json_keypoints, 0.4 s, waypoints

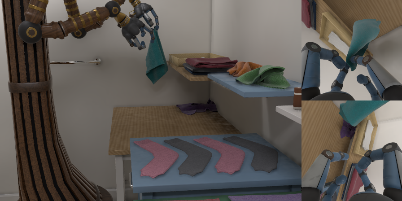R 514 -89 1212, 71 32 -63, 68 -55 49, 37, tips 0 -27 177, 34 0 132, 0 30 179, -34 0 133. L 636 202 1292, 55 -17 -82, -81 14 -58, 3, tips 0 8 177, 34 0 132, 1 -15 180, -34 0 132. Camera 45 -1943 1282, 25 95 -20, 97 -26 -1
{"right": {"points": [428.6, -127.4, 1287.8, 494.3, -73.4, 1198.5, 532.9, -104.6, 1226.1], "thumb": [0.0, -26.6, 176.5], "index": [34.0, 0.2, 132.2], "middle": [0.1, 29.7, 179.0], "ring": [-34.0, -0.2, 132.7]}, "left": {"points": [569.5, 222.0, 1390.2, 626.5, 203.4, 1285.6, 645.2, 200.1, 1298.9], "thumb": [0.0, 8.0, 177.4], "index": [34.3, -0.4, 132.0], "middle": [0.9, -14.7, 180.2], "ring": [-33.8, 0.2, 132.2]}}

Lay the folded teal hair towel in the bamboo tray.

{"right": {"points": [358.9, -149.9, 1164.7, 441.5, -72.1, 1116.5, 472.8, -116.6, 1131.4], "thumb": [0.0, -26.7, 176.9], "index": [34.4, 0.2, 132.2], "middle": [0.1, 29.8, 178.9], "ring": [-34.4, -0.2, 132.8]}, "left": {"points": [569.4, 221.5, 1390.3, 627.8, 202.7, 1286.6, 643.9, 200.0, 1298.2], "thumb": [0.0, 3.6, 174.9], "index": [34.0, -0.4, 132.4], "middle": [-0.1, -5.0, 175.3], "ring": [-33.5, 0.4, 133.0]}}
